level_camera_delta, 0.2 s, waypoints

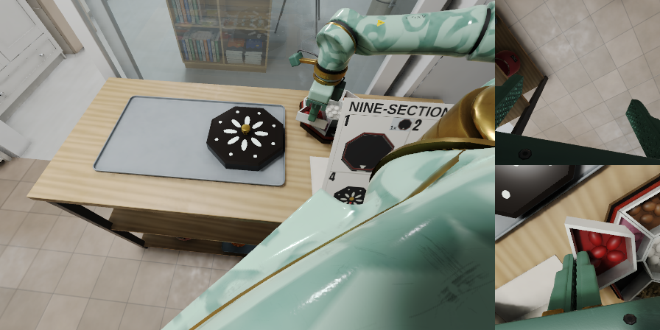R 180 432 428, 0 100 0, 42 0 91, 2. L -458 428 -124, 0 100 0, -76 0 -65, 110. Base. Camera 548, 0 85 53, 100 0 0

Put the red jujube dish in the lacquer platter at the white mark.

R557502497500479499498 L500500500 B500500500
